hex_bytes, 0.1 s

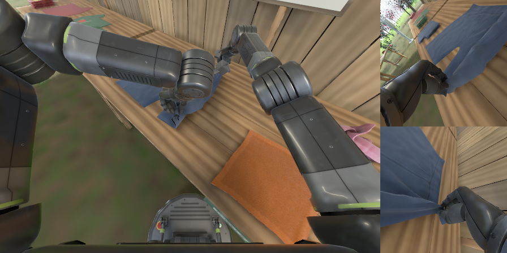R 179 393 650, 23 97 12, -47 0 88, 0, tips 17 39 124, 18 57 125, 3 50 127, -12 47 122, -28 49 109. L -40 345 312, 0 100 -1, 60 0 -80, 0, tips 15 -42 125, 22 -56 126, 5 -55 126, -13 -47 121, -28 -49 109. Base. Head 0 47. Camera 1263, 0 83 56, 100 0 0

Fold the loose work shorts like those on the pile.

800800800800800800FFF800800800800800800800800800800800800800800800800800800800800800FFF80080080080080080080080080080080080080080080085D8E87D3800800
